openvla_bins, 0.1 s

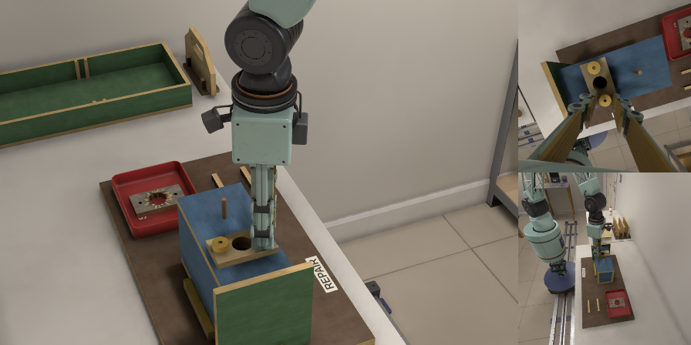R 7 83 1330, 0 78 62, 8 -62 78, 35. Camera 1094, 0 -78 -62

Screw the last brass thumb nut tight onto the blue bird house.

128 128 128 128 121 123 50
